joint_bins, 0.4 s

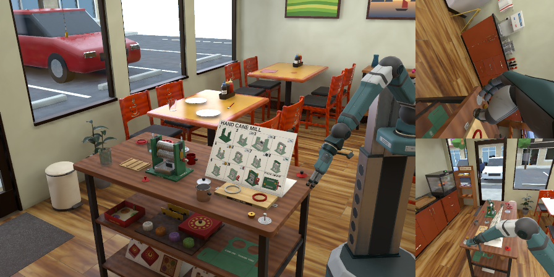R joints 59 38 98 0 -39, 382 -565 145, -21 -38 -90, 87 -49 0, 29, tips 15 25 124, 24 69 126, 6 69 125. Torso joints 691. Base. Camera 1740 -1021 878, -93 2 -36, 3 100 -2

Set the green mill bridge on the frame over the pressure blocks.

128 128 128 128 128 79 128 128 128 128 128 128 128 128 128 128 34 122 156
